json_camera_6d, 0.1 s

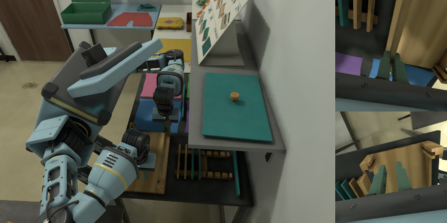R -97 245 870, 2 72 69, -100 -5 8, 20. L -6 84 1054, 3 71 70, -100 -4 9, 7. Base. Camera 910, -3 -72 -70
{"right": {"position": [-0.097, 0.245, 0.870], "rotation": [-0.092, 0.687, -0.721, -0.996, -0.052, 0.078], "gripper": 0.020}, "left": {"position": [-0.006, 0.084, 1.054], "rotation": [-0.094, 0.701, -0.707, -0.995, -0.044, 0.089], "gripper": 0.007}, "base": [0.000, 0.000, 0.000]}

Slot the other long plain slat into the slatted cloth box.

{"right": {"position": [-0.097, 0.245, 0.870], "rotation": [-0.092, 0.687, -0.721, -0.996, -0.052, 0.078], "gripper": 0.020}, "left": {"position": [-0.006, 0.086, 1.057], "rotation": [-0.088, 0.720, -0.688, -0.996, -0.041, 0.085], "gripper": 0.000}, "base": [0.000, 0.000, 0.000]}
